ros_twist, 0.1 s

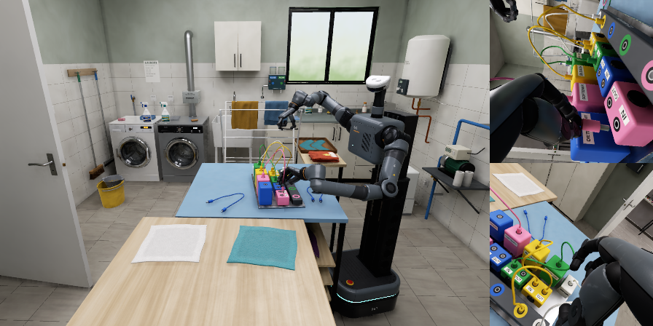R 519 -204 329, -4 15 -99, 100 2 -4, 32, tips 17 13 109, 27 79 110, 6 44 75, -13 41 67. L 664 156 133, 68 -27 -68, 9 95 -29, 0, tips 16 -41 124, 24 -54 125, 6 -46 124, -13 -48 121. Base. Camera 1151 1431 736, -21 -92 -34, -98 22 0

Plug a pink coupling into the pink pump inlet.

right_twist: {linear: {x: 0.000, y: 0.000, z: 0.000}, angular: {x: 0.00, y: 0.00, z: 0.00}}
right_gripper: {position: 0.032}
right_thumb: {thumb_x: 0.000, thumb_y: 0.000, thumb_z: 0.000}
right_index: {index_x: 0.000, index_y: 0.000, index_z: 0.000}
right_middle: {middle_x: 0.000, middle_y: 0.000, middle_z: 0.000}
right_ring: {ring_x: 0.000, ring_y: 0.000, ring_z: 0.000}
left_twist: {linear: {x: 0.010, y: -0.027, z: -0.036}, angular: {x: 0.00, y: 0.00, z: 0.00}}
left_gripper: {position: 0.000}
left_thumb: {thumb_x: 0.000, thumb_y: 0.000, thumb_z: 0.000}
left_index: {index_x: 0.000, index_y: 0.000, index_z: 0.000}
left_middle: {middle_x: 0.000, middle_y: 0.000, middle_z: 0.000}
left_ring: {ring_x: 0.000, ring_y: 0.000, ring_z: 0.000}
cmd_vel: {linear: {x: 0.000, y: 0.000}, angular: {z: 0.00}}
